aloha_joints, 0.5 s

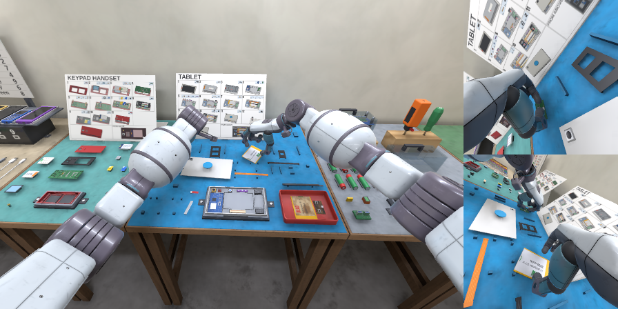R joints 98 24 -63 55 94 -53 -42, 973 -68 31, 8 16 -98, 52 84 18, 35, tips 23 20 143, 23 96 145, 9 55 83. L joints 83 16 -37 66 -1 -78 19, 993 252 17, 2 47 -88, -100 -6 -5, 3, tips 24 -42 133, 27 -75 136, 9 -55 93. Torso joints 394. Base. Camera 236 3 556, 80 3 -60, 4 -100 0
[1.451, 0.281, -0.644, 1.147, -0.020, -1.366, 0.326, 0.02, 0.024, -0.042, 0.133, 0.027, -0.075, 0.136, 0.009, -0.055, 0.093, 1.706, 0.417, -1.104, 0.962, 1.634, -0.929, -0.733, 0.30, 0.023, 0.020, 0.143, 0.023, 0.096, 0.145, 0.009, 0.055, 0.083, 0.394, 0.000, 0.000, 0.000]

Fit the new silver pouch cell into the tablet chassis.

[1.451, 0.281, -0.644, 1.149, -0.020, -1.367, 0.326, 0.02, 0.024, -0.041, 0.133, 0.027, -0.075, 0.136, 0.008, -0.054, 0.092, 1.705, 0.437, -1.110, 1.008, 1.617, -0.923, -0.687, 0.32, 0.022, 0.018, 0.143, 0.022, 0.098, 0.145, 0.009, 0.055, 0.091, 0.394, 0.000, 0.000, 0.000]
